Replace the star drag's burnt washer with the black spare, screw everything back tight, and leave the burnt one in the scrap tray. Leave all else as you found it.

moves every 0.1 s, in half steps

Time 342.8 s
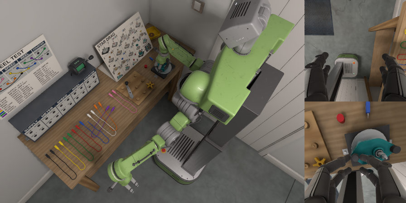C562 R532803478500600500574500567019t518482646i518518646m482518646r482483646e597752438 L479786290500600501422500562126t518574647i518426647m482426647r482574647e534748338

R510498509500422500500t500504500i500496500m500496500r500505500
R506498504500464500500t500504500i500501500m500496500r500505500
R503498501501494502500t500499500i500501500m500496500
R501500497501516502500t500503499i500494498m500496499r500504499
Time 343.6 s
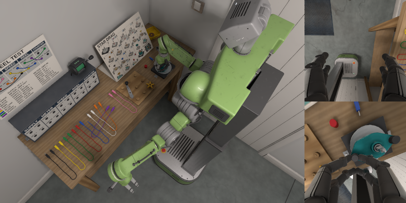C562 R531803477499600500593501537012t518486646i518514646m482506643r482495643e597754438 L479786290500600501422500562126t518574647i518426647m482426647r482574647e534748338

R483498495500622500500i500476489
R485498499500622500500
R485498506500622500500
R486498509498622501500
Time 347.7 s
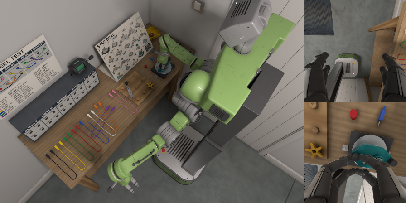C562 R534803479500600500546500589012t519487646i518514646m482505643r482494643e598750438 L479786290500600501422500562126t518574647i518426647m482426647r482574647e534748338

R495498493500558500500
R492498490500598500500
R488498490500616500500
R485498493500620500500
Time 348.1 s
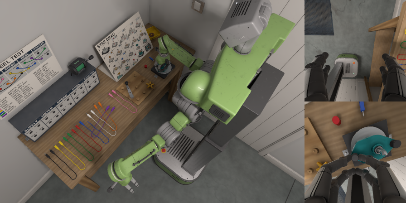C562 R532803477500600500588500547012t519486646i518514646m482505643r482494643e597753438 L479786290500600501422500562126t518574647i518426647m482426647r482574647e534748338

R484498497500622500500
R485498501498622501500
R485498506498622501500
R486498509500622500500
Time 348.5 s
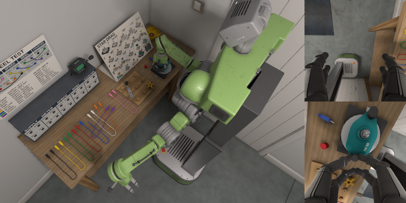C562 R528803477500600499596500472011t519486646i518514646m482505643r482494643e593756440 L479786290500600501422500562126t518574647i518426647m482426647r482574647e534748338

R490498512500622500500
R492498514500622500500
R495498517500622500500
R500498517500622500500
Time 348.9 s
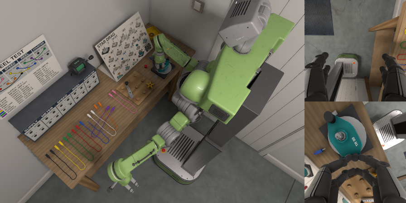C562 R525803480500600500539500408011t519486646i518514646m482505643r482494643e590758442 L479786290500600501422500562126t518574647i518426647m482426647r482574647e534748338

R504498518500622500500
R508498516500622500500
R512498515500622500500
R513498512497614499500t500513494i500482492m500489494r500512494
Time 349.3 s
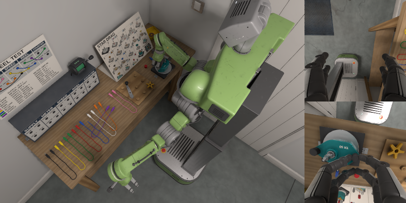C562 R526803484499600500444500417011t519486646i518514646m482505643r482494643e589760444 L479786290500600501422500562126t518574647i518426647m482426647r482574647e534748338

R511498507497578499500t500505499i500493498m500496499r500504499
R507498502500538500500t500499500i500501500m500501500r500499500
R504498499500508500500t500499500i500501500m500501500r500499500
R501500497500484500500t500498499i500502499m500502499r500498499
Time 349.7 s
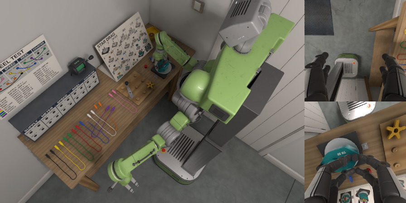C562 R527803485500600500418500443015t518484647i518516647m482507643r482493644e589761444 L479786290500600501422500562126t518574647i518426647m482426647r482574647e534748338

R495500493500442500500i500502500m500502500r500498500
R493500488500402500500t500497500i500503500m500503500r500497500
R494498485500382500500i500502500
R496498482501378502500t500498500m500503500r500497500
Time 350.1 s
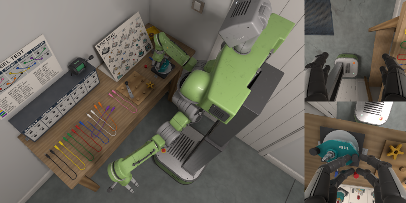C562 R525803483500600500465500406021t518482646i518518646m482510643r482490643e589759444 L479786290500600501422500562126t518574647i518426647m482426647r482574647e534748338

R500500483501378502500m500506502r500494502
R506500483500378500500i500501500m500507503r500493503
R508498482500378500500m500507502r500493502
R512498485501378502500m500505501r500495501
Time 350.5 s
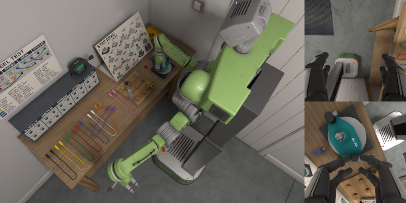C562 R526803479500600500550500414022t518481646i518519646m482516646r482484646e591757442 L479786290500600501422500562126t518574647i518426647m482426647r482574647e534748338

R517500487501378502500m500503501r500497501
R518500491501380502500
R519500495500380500500
R521498499500378500500
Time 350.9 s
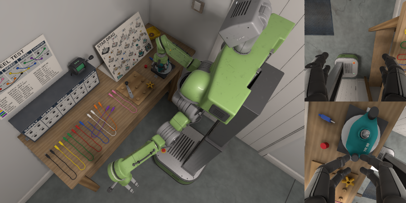C562 R528803477499600500596501473022t518481646i518519646m482519646r482481646e594755439 L479786290500600501422500562126t518574647i518426647m482426647r482574647e534748338

R522498502500378500500
R519498506503378501500t500502500i500498500m500498500r500503500
R516500509501378502500t500504500i500496500m500495500r500505500
R515500512500386500500i500496500r500505500
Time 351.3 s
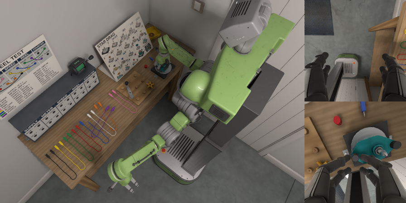C562 R532803478499600500574501567019t518482646i518518646m482518646r482483647e597752438 L479786290500600501422500562126t518574647i518426647m482426647r482574647e534748338

R512500510500422500500t500504500i500496500m500495500r500505500
R506500504500464500500t500504500i500495500m500495500r500505500
R503500501500494500500t500502500i500496499m500497499r500504499
R501498497500514500500t500508497i500487495m500489495r500511495
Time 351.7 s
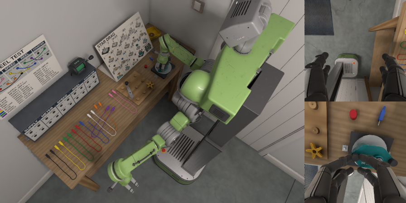C562 R533803479500600499546501589014t518485647i518516647m482513647r482488647e598751438 L479786290500600501422500562126t518574647i518426647m482426647r482574647e534748338

R497500492500556500500t500514493i500479490m500481490r500519490
R491500488500598500500t500516492i500476488m500480490r500519490
R488498490500618500500t500517492i500475488r500517491
R485498493500622500500m500484492r500516492
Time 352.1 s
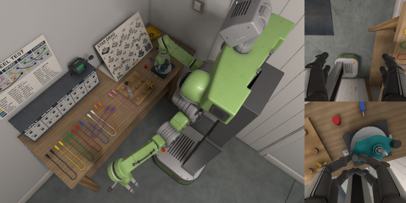C562 R532803477500600500588500547012t518486646i518514646m482505643r482495643e597753438 L479786290500600501422500562126t518574647i518426647m482426647r482574647e534748338

R484498497500622500500
R485498499500622500500
R485498506500622500500
R486498509500622500500
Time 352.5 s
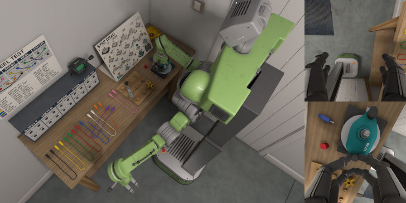C562 R528803477500600500592500462011t518486646i518514646m482505643r482495643e593756440 L479786290500600501422500562126t518574647i518426647m482426647r482574647e534748338

R490498512500622500500
R492498514500622500500
R495498517500622500500
R500498517500622500500
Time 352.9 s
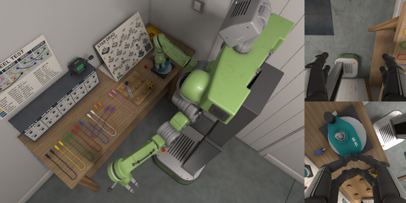C562 R525803480500600500529500404011t518486646i518514646m482505643r482495643e590758442 L479786290500600501422500562126t518574647i518426647m482426647r482574647e534748338

R503498518500622500500
R506498517500622500500
R512498515500622500500
R513498512500614500500t500513495i500482492m500488494r500512494
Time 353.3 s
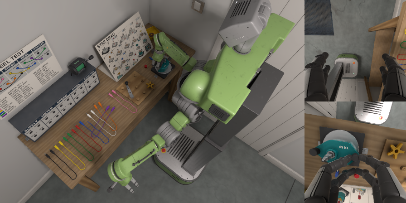C562 R526803484500600500444500417011t518486646i518514646m482505643r482495643e589760444 L479786290500600501422500562126t518574647i518426647m482426647r482574647e534748338

R512498508500578500500t500504498i500493498m500496498r500504498
R508498504500538500500t500499500i500501500m500501500r500499500
R504498499500508500500t500499500i500501500m500501500r500499500
R501500497500484500500t500498500i500501500m500502500r500498500
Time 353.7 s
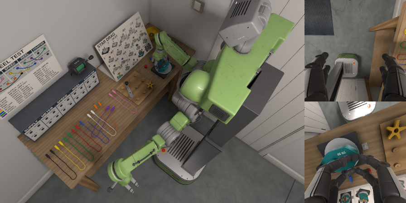C562 R527803485500600500418500443015t518484646i518516647m482507644r482493644e589761444 L479786290500600501422500562126t518574647i518426647m482426647r482574647e534748338

R495500493500442500500t500498500i500502500m500502500r500498500
R491500488500402500500t500497500i500503500m500503500r500497500
R494498485500382500500
R497498482501378502500i500501500m500504501r500496501
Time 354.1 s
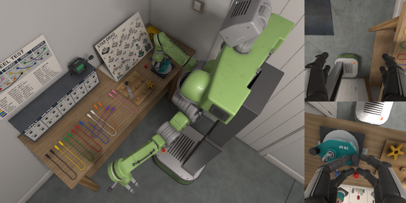C562 R526803483500600500455500411020t518482646i518518647m482509644r482491644e589760444 L479786290500600501422500562126t518574647i518426647m482426647r482574647e534748338

R501498480501378502500m500507502r500493502
R505498483500378500500i500501500m500507502r500493502
R509500484500380500500m500506502r500494502
R512500485500378500500m500504501r500496501
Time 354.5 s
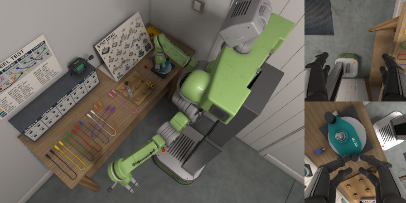C562 R526803479500600500550500414022t518481647i518519647m482517646r482484646e591758442 L479786290500600501422500562126t518574647i518426647m482426647r482574647e534748338

R515500488501378502500r500497501
R518500491501378502500
R521498494500380500500
R523498498500378500500
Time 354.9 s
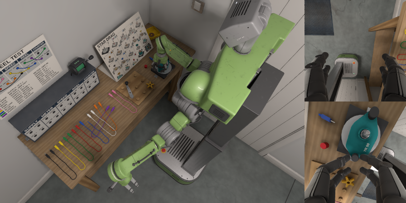C562 R529803477500600500599500484022t518481647i518520647m482519646r482481647e594756439 L479786290500600501422500562126t518574647i518426647m482426647r482574647e534748338

R520500501500378500500
R519500506501378502500t500503500i500497500m500498500r500503500
R519500510501378502500t500505500i500495500m500496500r500505500
R515498512500386500500i500495500r500505500
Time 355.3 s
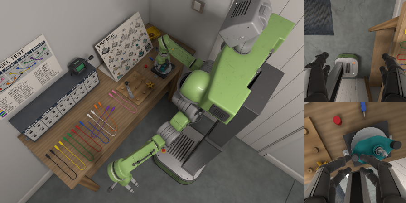C562 R532803478499600500581501558020t518482647i518518647m482518646r482482647e597753438 L479786290500600501422500562126t518574647i518426647m482426647r482574647e534748338

R510498509502422499500t500505500i500495500m500496500r500505500
R506498504500462500500t501500500i500499500m500496501r500504500
R504500500500488500500m500496501
Rt500507497i500489496m500493497r500508496
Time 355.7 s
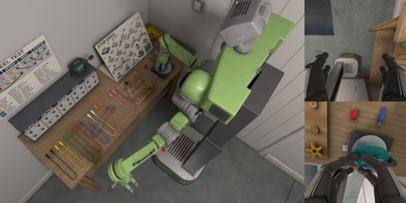C562 R534803479500600500545500589016t519484647i518516647m482513647r482488647e598751438 L479786290500600501422500562126t518574647i518426647m482426647r482574647e534748338

Rt500514494i500480491m500485492r500516492
Rt500518492i500474487m500479488r500522488
Rm500484491r500516491
R502498499501506502500t500517492i500475488r500515492
